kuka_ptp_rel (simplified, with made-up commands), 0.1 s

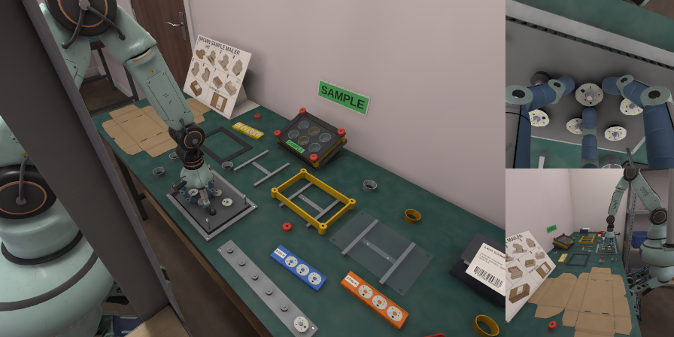R joints -5 22 132 -4 15 -81, 324 32 34, 1 0 -100, 0 100 0, 38, tips 0 -28 146, 22 12 146, -24 14 146. Torso joints 227. Base. Camera 204 -607 694, 32 69 -65, 89 -46 -4

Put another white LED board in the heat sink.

PTP_REL {A1 -0.01, A2 -1.06, A3 0.11, A4 0.20, A5 0.93, A6 -0.20}
GRIP(40.0)
SET_index({index_x 0.1, index_y 1.0, index_z 0.0})
